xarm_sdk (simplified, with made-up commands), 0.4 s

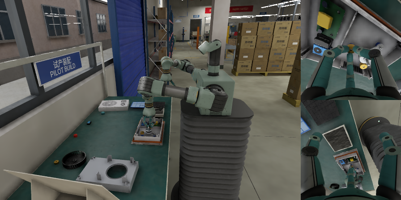R 325 -344 1044, 0 1 -100, -63 78 0, 142, tips 0 -82 147, 71 41 146, -71 41 146. L 432 -55 873, 0 0 -100, -84 54 0, 12, tips 0 14 147, 12 -7 148, -11 -9 147. Base. Camera 257 1143 1545, 13 -92 -36, -99 -12 -3
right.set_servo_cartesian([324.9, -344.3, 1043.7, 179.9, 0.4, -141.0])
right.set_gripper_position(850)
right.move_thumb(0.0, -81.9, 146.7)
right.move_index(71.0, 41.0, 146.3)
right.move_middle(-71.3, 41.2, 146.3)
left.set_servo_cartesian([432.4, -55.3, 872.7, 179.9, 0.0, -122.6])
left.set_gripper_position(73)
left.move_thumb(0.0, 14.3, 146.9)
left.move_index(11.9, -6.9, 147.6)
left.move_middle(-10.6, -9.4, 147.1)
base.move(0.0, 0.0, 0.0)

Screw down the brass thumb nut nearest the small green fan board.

right.set_servo_cartesian([325.0, -344.0, 1043.6, 180.0, 0.4, -141.0])
right.move_thumb(0.0, -82.0, 146.3)
right.move_index(71.1, 41.2, 146.2)
right.move_middle(-71.2, 41.3, 146.4)
left.set_servo_cartesian([432.2, -54.0, 872.2, 179.8, 0.0, -61.8])
left.set_gripper_position(0)
left.move_thumb(0.0, 14.1, 146.1)
left.move_index(6.8, -5.1, 144.6)
left.move_middle(-6.4, -3.7, 143.7)
base.move(0.0, 0.1, 0.0)
